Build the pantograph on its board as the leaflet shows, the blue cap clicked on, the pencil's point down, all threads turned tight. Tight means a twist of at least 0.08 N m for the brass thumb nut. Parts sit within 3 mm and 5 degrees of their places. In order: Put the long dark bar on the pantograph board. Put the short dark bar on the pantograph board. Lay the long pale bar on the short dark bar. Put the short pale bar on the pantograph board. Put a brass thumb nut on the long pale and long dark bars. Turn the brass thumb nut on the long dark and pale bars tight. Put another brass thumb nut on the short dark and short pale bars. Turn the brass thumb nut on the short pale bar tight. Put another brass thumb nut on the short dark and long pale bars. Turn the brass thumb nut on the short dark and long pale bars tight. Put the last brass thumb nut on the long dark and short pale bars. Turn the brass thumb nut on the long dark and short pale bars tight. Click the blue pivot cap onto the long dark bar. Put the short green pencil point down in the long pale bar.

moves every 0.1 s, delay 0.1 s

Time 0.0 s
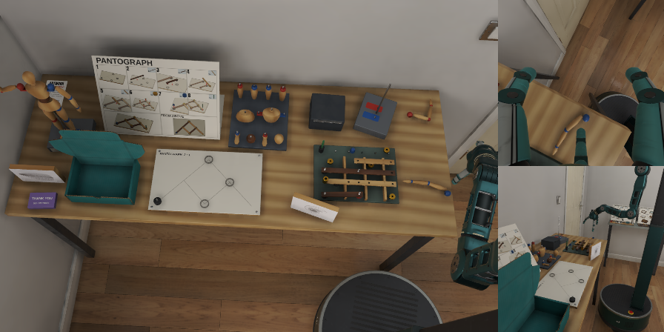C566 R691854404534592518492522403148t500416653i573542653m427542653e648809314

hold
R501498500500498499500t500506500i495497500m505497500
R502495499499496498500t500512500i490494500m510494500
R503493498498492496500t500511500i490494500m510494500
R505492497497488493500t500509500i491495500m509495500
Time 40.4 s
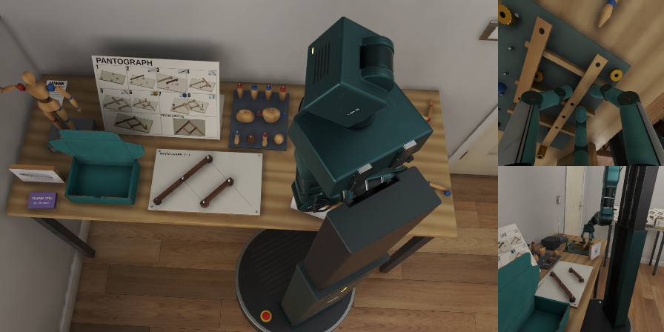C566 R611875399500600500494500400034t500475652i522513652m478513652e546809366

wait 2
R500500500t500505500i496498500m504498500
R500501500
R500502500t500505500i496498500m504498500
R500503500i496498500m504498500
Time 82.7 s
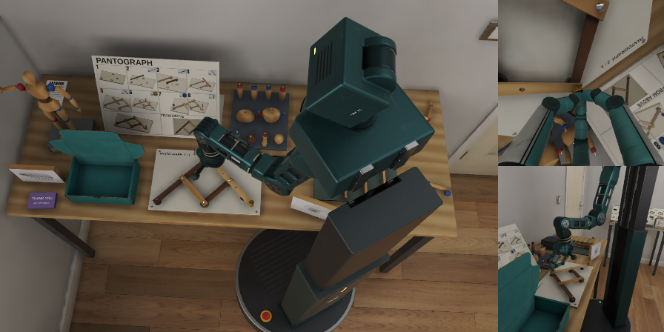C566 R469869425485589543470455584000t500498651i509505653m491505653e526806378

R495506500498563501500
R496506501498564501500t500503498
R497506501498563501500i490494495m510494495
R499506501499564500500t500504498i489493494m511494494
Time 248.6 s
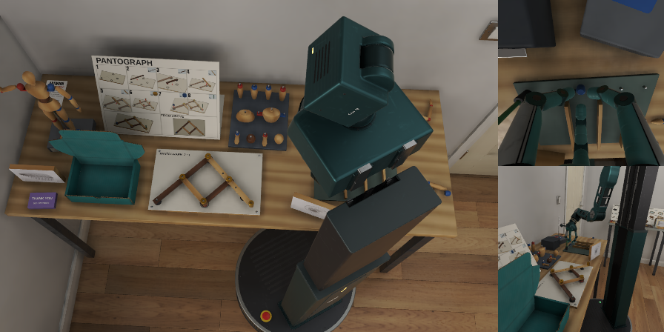C566 R596873434500600500580501440024t500479652i517510652m482510652e561806380

hold
hold
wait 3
R499504499499501500500
R499508499
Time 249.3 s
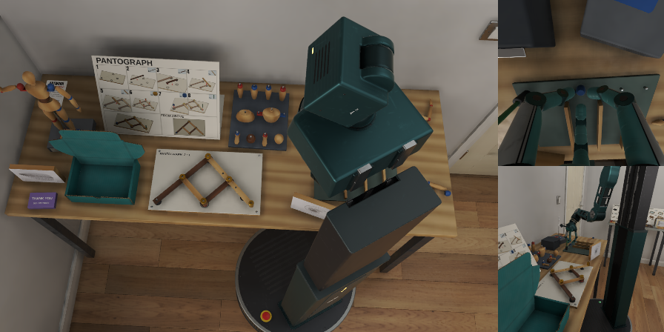C566 R596873434500600501580501440024t500479652i517510652m482510652e561806380

R499511499
R500512500
R500511500
R500508500
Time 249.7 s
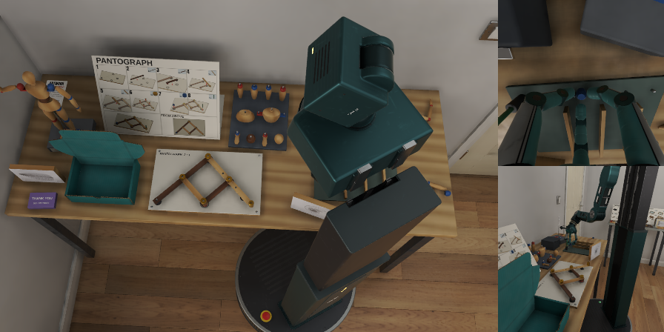C566 R596877434500600500580500440024t500479652i517510652m482510652e561806380

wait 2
R500500500
hold
Rt500503500i499499500m502499500
Rt500505500i497498500m504498500
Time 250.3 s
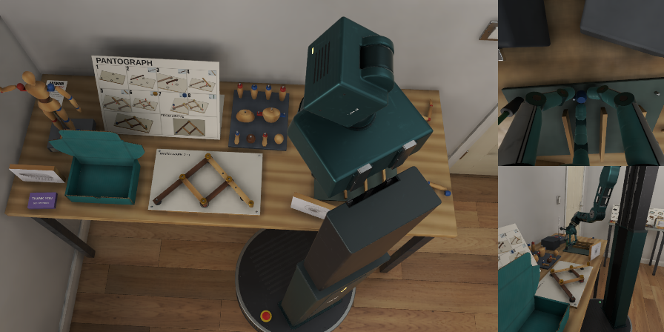C566 R596879433500600500580500440024t500479652i517510652m482510652e562806381

Rt500505500
Rt500505500i496498500m504498500
Rt500505500i496498500m504498500
Rt500501500i501500500m504498500
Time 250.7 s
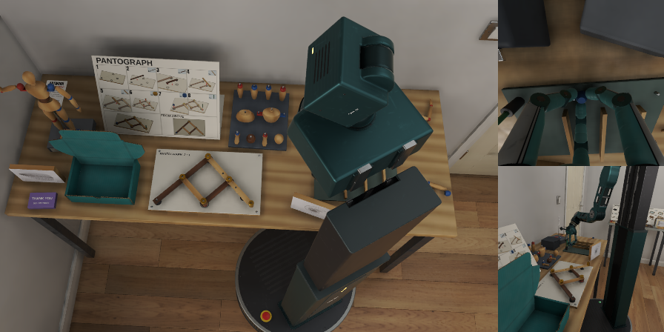C566 R596879434500600500580500440016t500485653i515509652m486508652e562806381

Rt500505497i495497497m506497497
Rt500513493i484491490m515491490
Rt500516491i481489488m518490487
Rt500514492m517490489
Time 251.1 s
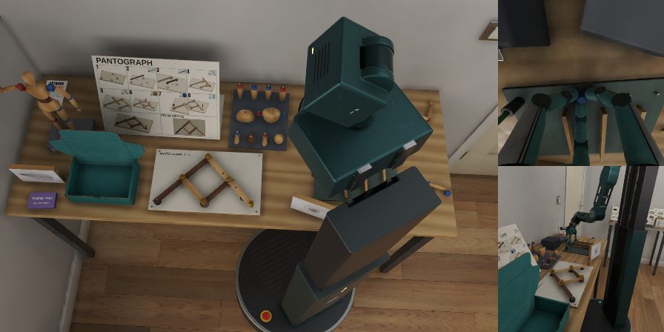C566 R596879433500600500580500440013t500486652i514508652m488507652e562806381

hold
Rt500514493i481489489
Rt500514492m517490489
Rt500515492i480489488m518490489
hold
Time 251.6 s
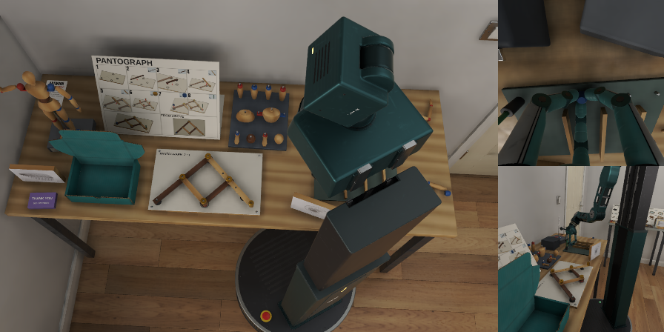C566 R596879433500600500580500440012t500487652i513508651m488507651e562806381

R500499500t500516492i479488487m519489488
R500492500t500516491m520489487
R499484499t500517491i479487486m520489487
R493477494503498499500t500517490m521489486
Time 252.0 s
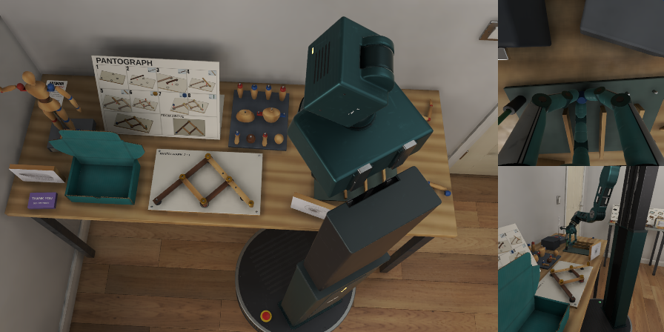C566 R596877434500600500580500440011t500487652i513508651m488507651e561806381

R485475486506496499500i478487485m521488486
R471477478510494499500t500519489i476486484m523488485
R458481472513492500500i475485483m523487484
R445486472514489502500i475485483
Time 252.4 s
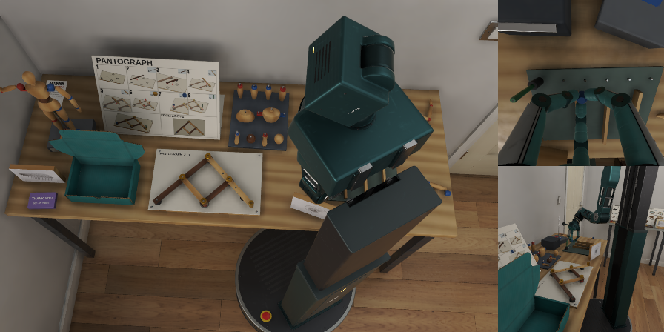C566 R588867428501599510583505445011t500487652i513508651m488507651e553808373

R438491476513487505500i476485483
R433495484509485508500
R432499492506483511500
R432501497502481514500
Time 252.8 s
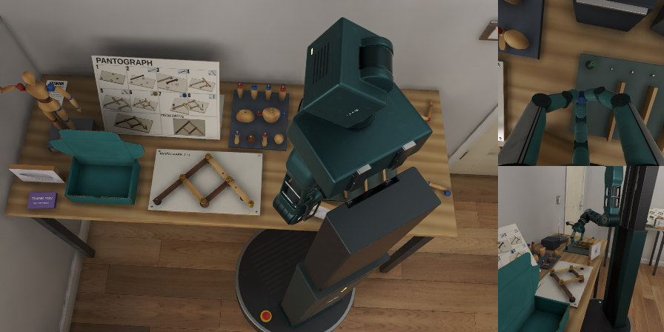C566 R562863419490596525591519463011t500487652i513508651m488507651e534808358

R432503499500479516500
R431503499499477516500
R431504498499476515500
R431504495499476513500
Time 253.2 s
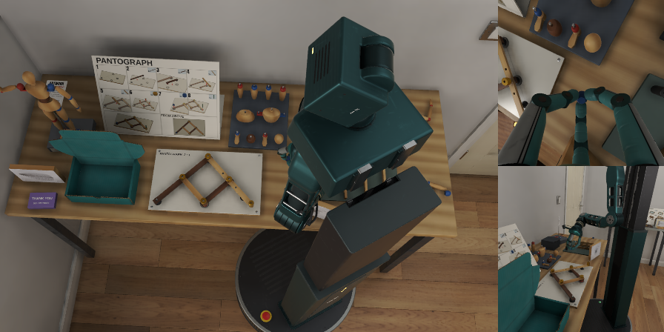C566 R534864418464592518592538491011t500487652i513508651m488507651e534807352

R431503493500477511500
R431502490500479508500
R431502487500482505500
R432501484500485501500
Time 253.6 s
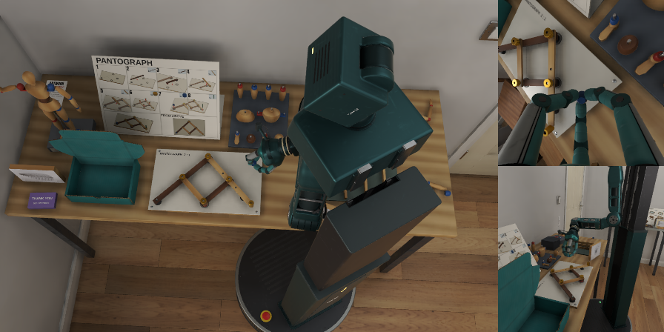C566 R505866414450587503585548519011t500487652i513508651m488507651e542808351

R432500482501487497500
R433499481500490492500
R434498481500493490500
R437498481500496488500
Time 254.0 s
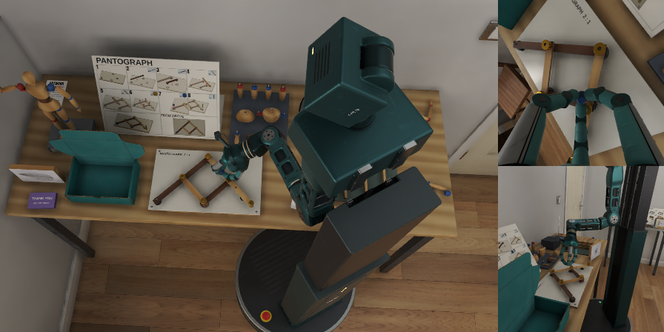C566 R478866406458591495585541533011t500487652i513508651m488507651e549808356

R439498480500497486500
R441498480500499485500
R441497480501500486500
R444498480502501487500
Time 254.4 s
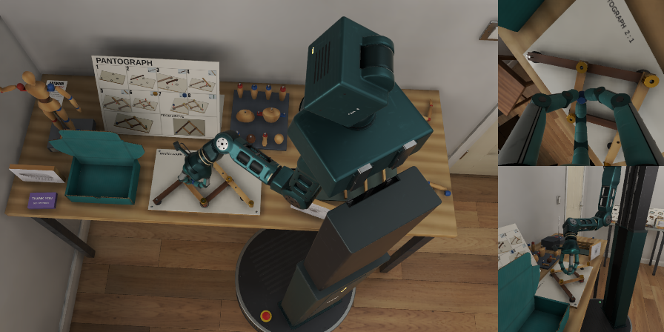C566 R455866398478597495590522537011t500487652i513508651m488507651e540809369

R448499480502500488500
R454501482502500489500
R460502483502499491500
R467504486502498494500
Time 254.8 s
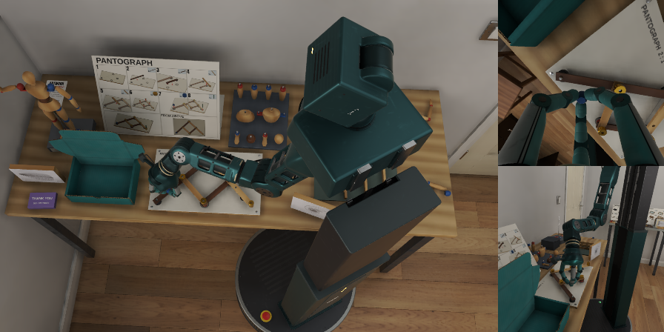C566 R435866390496600498593505537011t500487652i513508651m488507651e519804376

R473506488502498497500
R485509493501499499500
R494510497
R500507500
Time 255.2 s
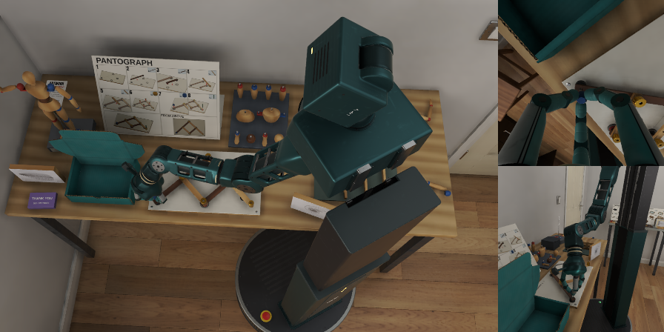C566 R426869386501600500592499539011t500487652i513508651m488507651e505799376

R500502500i476485483m524488484
Ri476485483m524488484
Ri476485483m524488484
Ri476485483m524488484
Rt501519489i476485483m524488484
Rt501519489i476485483m524488484
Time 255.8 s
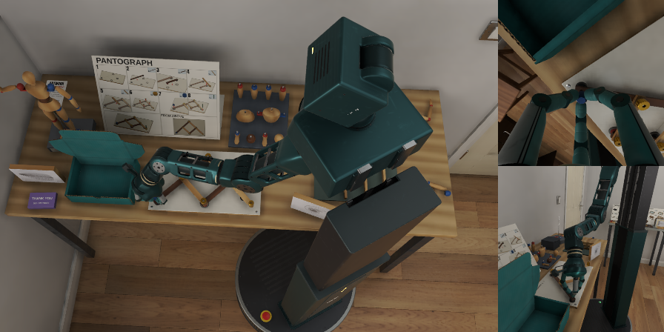C566 R426870386500600500592500539011t500487652i513508651m488507651e505798376

Rt501519489i476485483m524488484
Rt501519489i476485483m524488484
Rt501519489i476485483m524488484
Rt501519489i476485483m524488484
R500501500t501519489i476485482m524488484
R500502499t501519489i476485482m524488484
R499504499t501519489i476485482m524488484
R499504499t501519489i476485483m524488484
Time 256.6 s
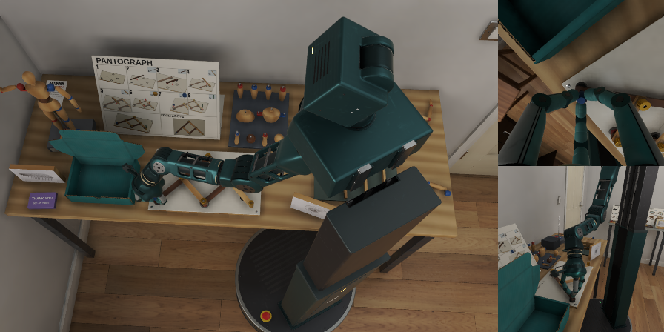C566 R426871386500600500592500539011t500487652i513508651m488507651e505798376

R500504500t501519489i476485483m524488484
R501505500t501519489i476485483m524488484
R501505500t501519489i476485483m524488484
R500504500t501519489i476485483m524488484
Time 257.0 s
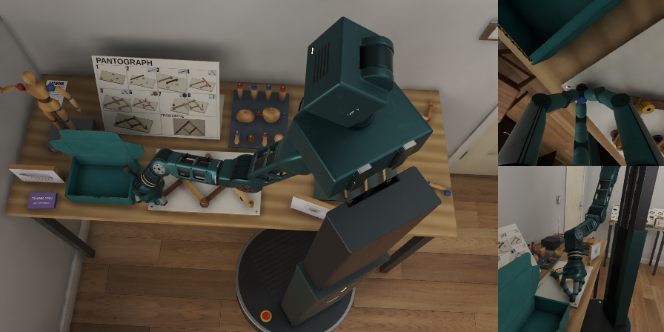C566 R426873385500600500592500539011t500487652i513508651m488507651e504798376

Rt501519489i476485483m524488484
Rt501519489i476484483m524488484
R500501500t501519489i476484483m524488484
Rt501519489i476484483m524488484
Rt501519489i476484483m524488484
R500502500t501519489i476484483m524488484
R500503500t501519489i476484483m524488484
R500504500t501519489i476484483m524488484
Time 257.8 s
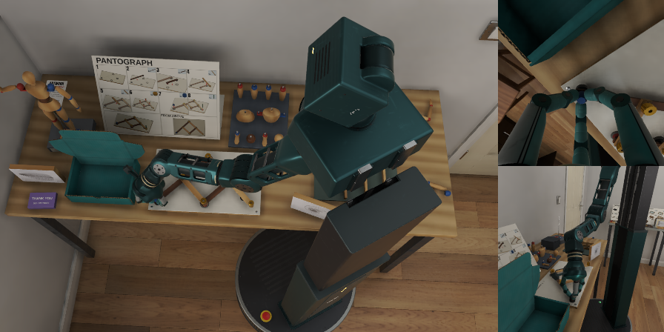C566 R426874385500600500592500539011t500487651i513508651m488507651e504798376

R500505500t501519489i476484483m524488484
R500505500t501519489i476484483m524489484
Rt501519489i476484483m524489484
R500503500t501519489i476484483m524489484
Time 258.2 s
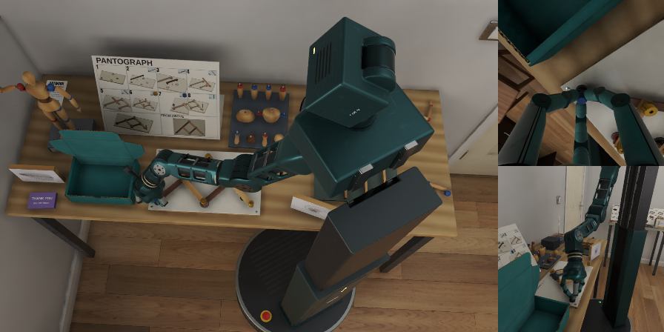C566 R426874386499600500592500539011t500487651i513508651m488507651e503798377

R500501500500500499500t501519489i476484483m524489484
R500499500t501519489i476484483m524489484
R500498500t501519489i476484482m524489484
Rt501519489i476484482m524489484
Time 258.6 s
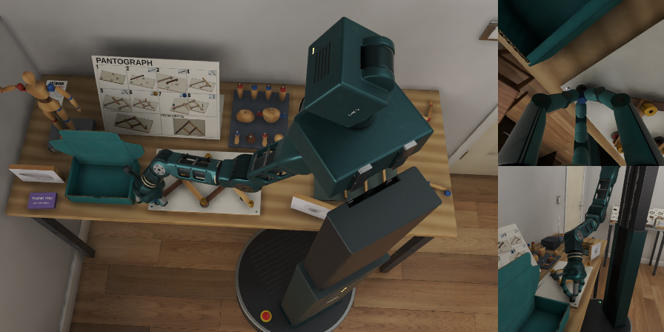C566 R426874386500600500592500539011t500487651i513508651m488507651e504798376

Rt501519489i476484482m524489484
Rt501519489i476484482m524489484
Rt501519489i476484482m524489484
Rt501519489i476484482m524489484
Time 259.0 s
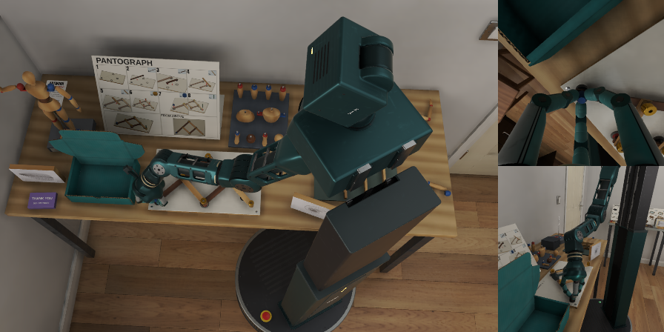C566 R426874386500600500592500539011t500487651i513508651m488507651e504798376

Rt501519489i476484482m524489484
Rt501519489i476484482m524489484
Rt501519489i476484482m524489484
Rt501514493i481488488m519491489
Rt500505498i493495497m507497497
Rt500499500i501500500m499500500
Rt500499500
Rt500498499i501501499m499501499
Rt500498499i501501499m499501499
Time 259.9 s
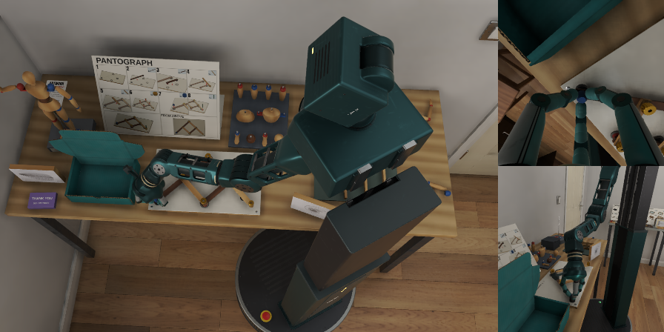C566 R426873386500600500592500539016t500485652i515509652m486508652e504798376

Rt500497499i503501499m497501499
hold
R500498500t500497500i501501500m498501500
R500492500t500497501i500500501m498501501
